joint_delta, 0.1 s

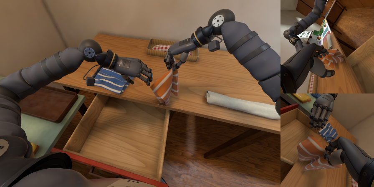R joints 79 22 -64 75 98 -79 -40, 573 -15 1049, -1 1 -100, -1 100 1, 0, tips 18 44 122, 22 60 125, 4 59 125, -12 55 122, -27 56 109. L joints 54 59 -51 119 101 -52 -50, 469 114 1028, 31 -29 -90, 5 95 -29, 62, tips 15 -9 125, 21 -85 126, 4 -85 125, -12 -86 121, -27 -88 109. Torso joints 704. Base. Head 15 52. Camera 123 20 1408, 60 16 -79, 26 -97 0

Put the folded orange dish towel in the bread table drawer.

Rt500519491i499485494m500493497r500500500l500501500 L495471515465561466392501t500501500i500499500r500499500l500500500 B500500500
